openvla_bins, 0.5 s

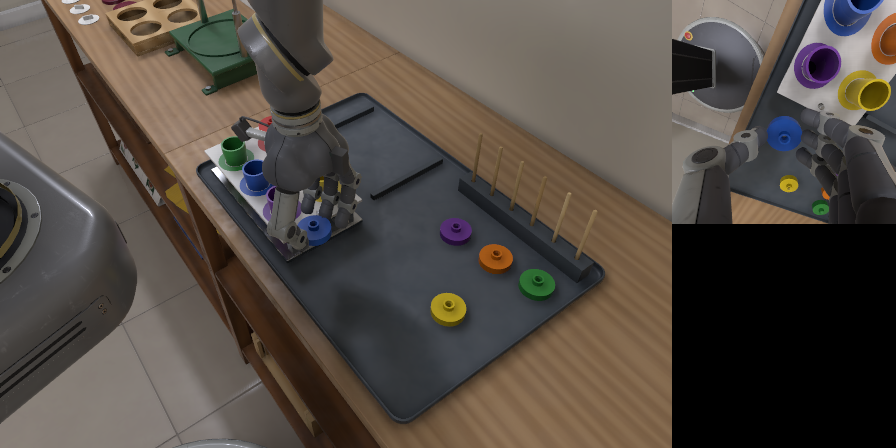R -33 -3 797, 7 68 73, 52 -65 56, 44, tips 0 -34 176, 30 30 178, 0 33 178, -30 29 178. Camera 690, -6 -68 -73

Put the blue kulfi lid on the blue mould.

78 65 167 132 152 153 50 128 128 128 128 128 128 128 128 128 128 128 128
